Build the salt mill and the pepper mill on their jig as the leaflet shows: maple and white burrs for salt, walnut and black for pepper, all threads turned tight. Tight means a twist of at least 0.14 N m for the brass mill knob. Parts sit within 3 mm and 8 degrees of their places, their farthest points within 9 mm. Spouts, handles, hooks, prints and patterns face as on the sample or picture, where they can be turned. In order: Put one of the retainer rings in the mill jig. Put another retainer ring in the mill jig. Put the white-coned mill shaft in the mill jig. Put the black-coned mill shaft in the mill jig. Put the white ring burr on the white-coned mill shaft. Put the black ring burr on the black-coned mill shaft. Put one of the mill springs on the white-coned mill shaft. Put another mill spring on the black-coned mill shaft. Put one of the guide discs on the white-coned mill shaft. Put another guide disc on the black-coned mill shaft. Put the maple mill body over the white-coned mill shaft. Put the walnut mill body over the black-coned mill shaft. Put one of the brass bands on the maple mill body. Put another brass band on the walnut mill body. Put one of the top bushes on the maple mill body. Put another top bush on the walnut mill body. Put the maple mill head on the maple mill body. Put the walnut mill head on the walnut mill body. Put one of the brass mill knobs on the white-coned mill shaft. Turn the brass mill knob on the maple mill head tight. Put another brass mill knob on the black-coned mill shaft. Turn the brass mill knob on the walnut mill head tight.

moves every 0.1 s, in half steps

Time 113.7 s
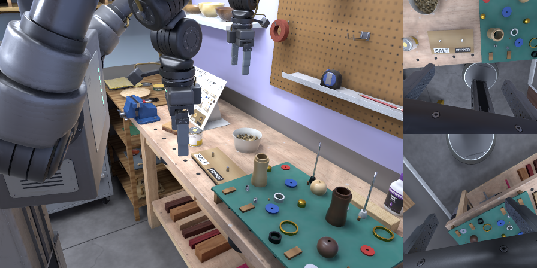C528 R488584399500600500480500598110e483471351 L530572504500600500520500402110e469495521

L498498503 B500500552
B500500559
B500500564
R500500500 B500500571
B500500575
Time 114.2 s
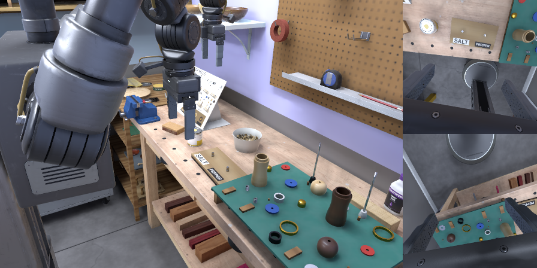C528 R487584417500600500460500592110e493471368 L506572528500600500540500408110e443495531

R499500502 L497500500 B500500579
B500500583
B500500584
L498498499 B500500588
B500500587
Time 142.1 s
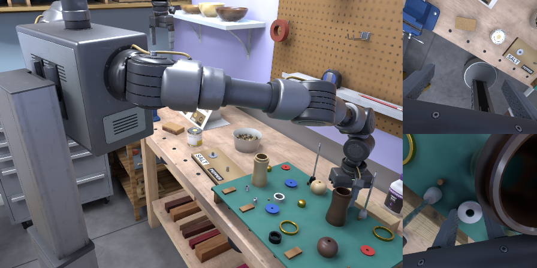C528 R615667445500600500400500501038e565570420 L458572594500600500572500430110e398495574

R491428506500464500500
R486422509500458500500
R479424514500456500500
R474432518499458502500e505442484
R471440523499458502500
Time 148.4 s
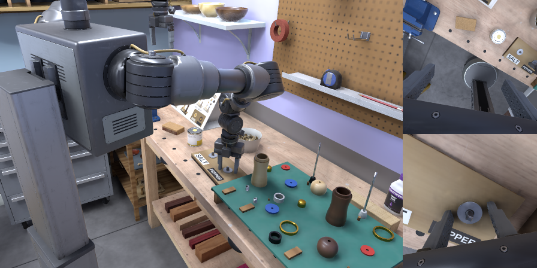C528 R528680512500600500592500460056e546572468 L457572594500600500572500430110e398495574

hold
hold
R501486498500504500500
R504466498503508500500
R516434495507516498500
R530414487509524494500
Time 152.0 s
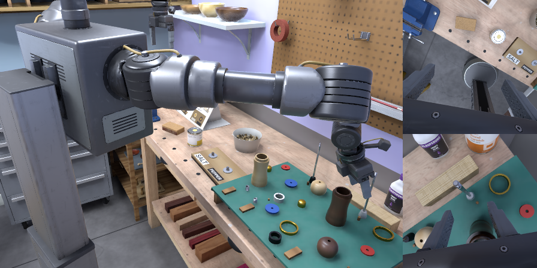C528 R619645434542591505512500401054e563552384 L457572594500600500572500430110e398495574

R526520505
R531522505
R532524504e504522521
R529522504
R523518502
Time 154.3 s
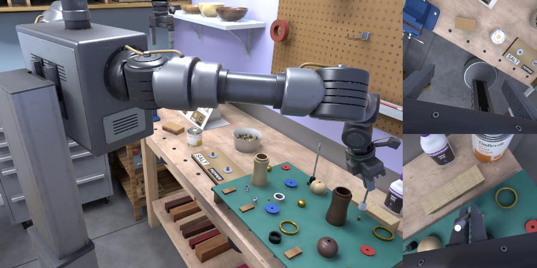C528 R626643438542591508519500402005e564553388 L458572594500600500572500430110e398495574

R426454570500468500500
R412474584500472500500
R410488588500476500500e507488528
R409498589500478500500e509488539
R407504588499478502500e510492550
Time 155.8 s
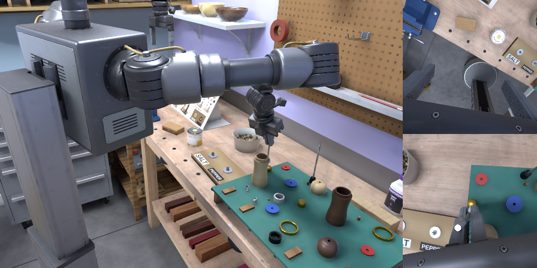C528 R561640499529590531574500433005e566550428 L458572594500600500572500430110e398495574

R407506585499476502500e475500601
R407506585499474502500e470500600
R407506585500476500500
R406506587503478500500
R407512585500480500500
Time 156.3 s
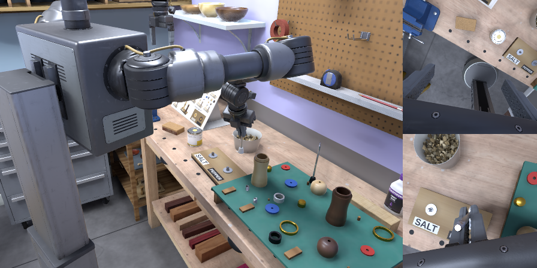C528 R538642520522591536586500449005e558551452 L458572594500600500572500430110e398495574

R410514585500480500500
R409520582500476500500e447516588
R414528578502474501500
R432536562500474500500
R447542545500474500500
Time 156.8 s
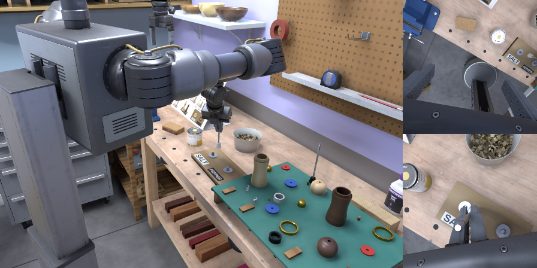C528 R518648539514591539594500466005e546556472 L457572594500600500572500430110e398495574

R471534526503480500500
R487528510502486501500
R499514502502492501500
R500506497500496500500
hold
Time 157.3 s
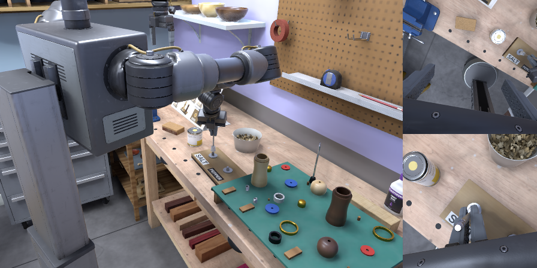C528 R514654542510591541597500477005e544561473 L458572594500600500572500430110e398495574

hold
hold
R500506500503500500500
R500512500
R500518500503500500500
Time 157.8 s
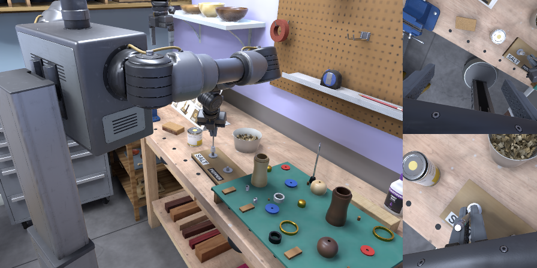C528 R514655542510590542597500477005e544562473 L457572594500600500572500430110e398495574

R500514500503498500500
R500512500502486501500
R499510502502470501500
R499510502500460500500
R498508503501458498500
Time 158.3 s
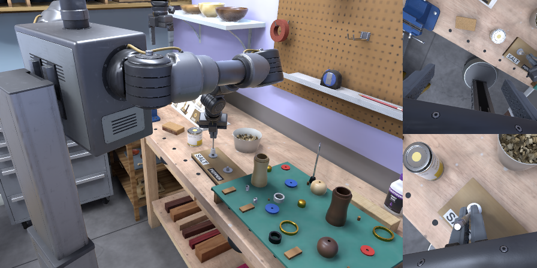C528 R514656542503590544600500493005e546563470 L457572594500600500572500430110e398495574

R499508502500458500500
R497508500500456500500
R498508499500456500500
R498508499500456500500
R498508499499458502500e501490498
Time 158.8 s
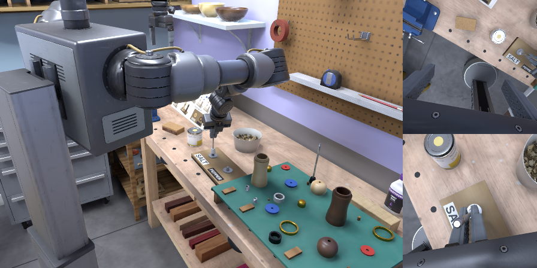C528 R513656543488589543596500527005e549562467 L457572594500600500572500430110e398495574

R498508499498458499500
R498508499498458499500
R500508497498460499500
R500508497498472499500
hold
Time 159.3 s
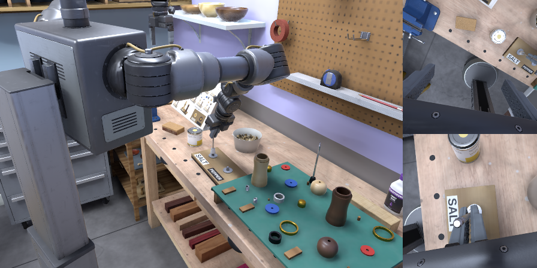C528 R513656543475589537583501556005e549559468 L457572594500600500572500430110e398495574

hold
hold
R501508498498484499500
R500508497498468499500
R500508497498458499500
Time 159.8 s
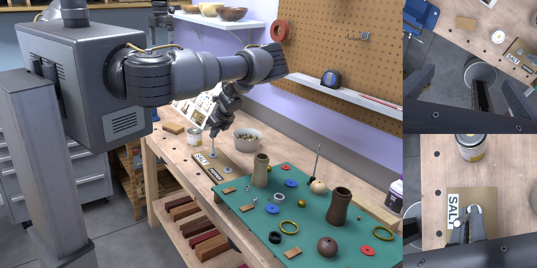C528 R513656542471589534577500564005e548559469 L457572594500600500572500430110e398495574

R500508497498458499500
R500508497498458499500
R501508496498458499500
R501508496500458497500
R501508496500458497500e478506526
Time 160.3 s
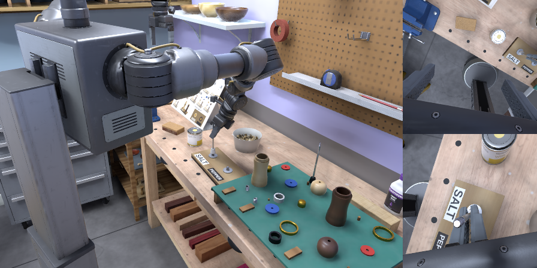C528 R512657542461589522550501586005e544557474 L457572594500600500572500430110e398495574

R501508496500458497500e475508527
R502506497498458499500
R502506497500458497500
R501504498500462497500e469508529
R501504498
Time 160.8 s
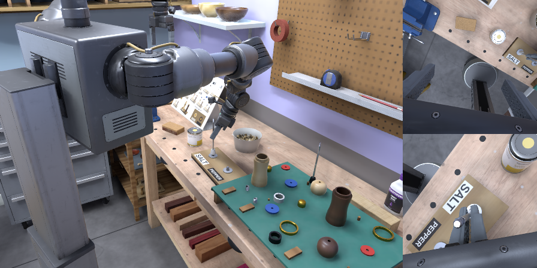C528 R512658541456590507518501598005e537558481 L458572594500600500572500430110e398495574

R501508498501496498500
R503512500500508500500
R503512500500510500500
hold
hold
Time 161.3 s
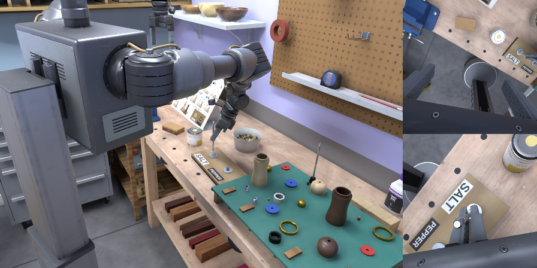C528 R512660541456589508519500598005e537561480 L458572594500600500572500430110e398495574

hold
R500502500500500497521
hold
hold
hold
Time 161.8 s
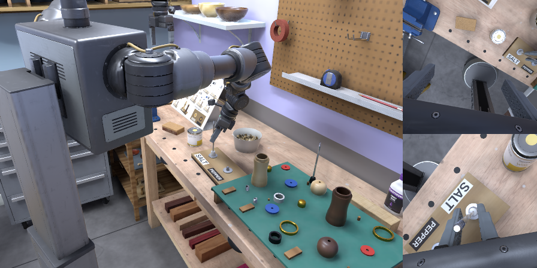C528 R512660541457590508520500598026e537561481 L458572594500600500572500430110e398495574

hold
hold
hold
R501494498500510500500
R507488498500522500500
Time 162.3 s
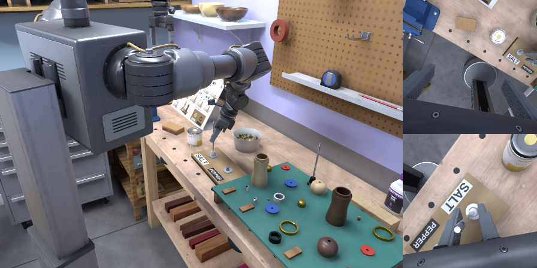C528 R512660541458590510523500597026e537561480 L457572594500600500572500430110e398495574

R517484490500534500500
R526482482500538500500
R539482471500542500500
R549482464500542500500
R563484452500542500500
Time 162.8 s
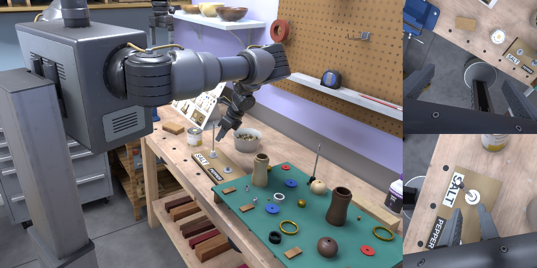C528 R520656537463590522551500586026e549559467 L458572594500600500572500430110e398495574

R573486442500542500500
R584488430500542500500
R586490427500538500500
R583492432500538500500
R575492439500538500500e529488417
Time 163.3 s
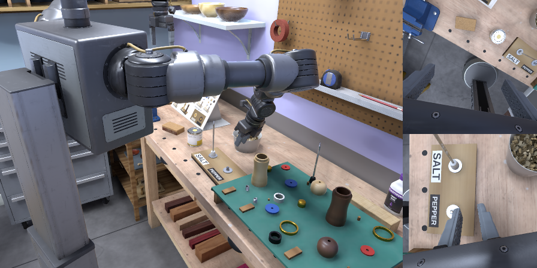C528 R541653519473590534579500561026e561558444 L458572594500600500572500430110e398495574

R569494444500540500500
R569494444500540500500
R569496444500542500500
R569494444500542500500
R570496442498542499500
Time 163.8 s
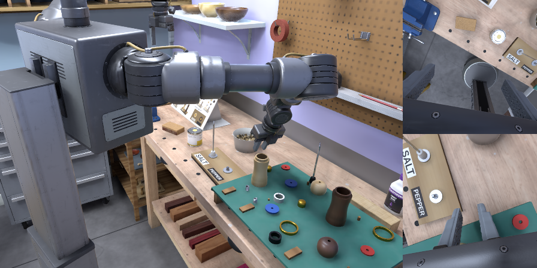C528 R558651506487590541595500531026e566557425 L458572594500600500572500430110e398495574

R570496442498542499500
R573494442500540500500
R577494437500540500500
R582494429500538500500
R589496424498540499500
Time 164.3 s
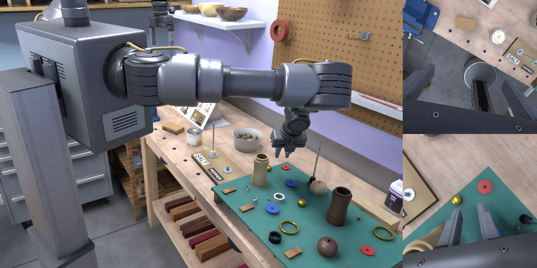C528 R574650492499590543600500501026e567557409 L457572594500600500572500430110e398495574

R590496425500540500500e497494443
R583500432500542500500
R567502443500542500500
R557504453498544499500
R541506465498542499500
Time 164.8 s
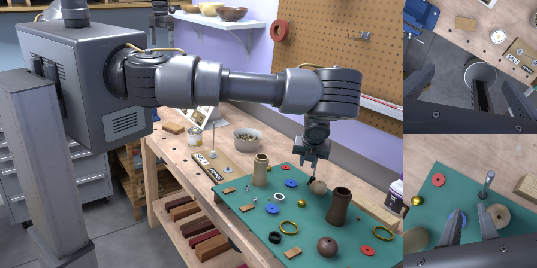C528 R594650476516590540593500463026e566557397 L458572594500600500572500430110e398495574

R531510475498540499500
R519510484500532500500
R510508493500522500500
hold
hold
